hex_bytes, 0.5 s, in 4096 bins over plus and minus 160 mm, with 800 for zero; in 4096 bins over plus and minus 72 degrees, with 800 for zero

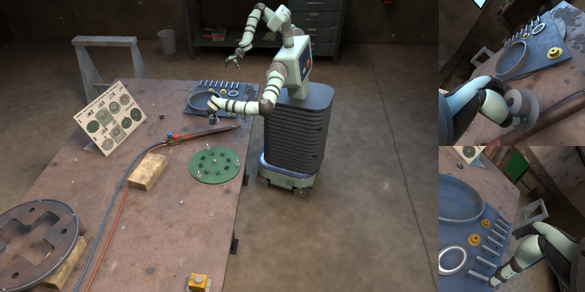R 14 1160 2098, 0 100 0, -90 0 44, 81, tips 13 -10 103, 18 89 104, 3 89 105. L -124 1249 1647, 0 100 1, 41 0 -91, 41, tips 13 -13 105, 18 -67 105, 2 -66 105. Base. Camera 1361, -4 67 74, 100 7 0

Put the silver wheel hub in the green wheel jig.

8008008008008008000008008008008008008008008008004A5D0180C802807709ACB800800800800800800800800800800800800
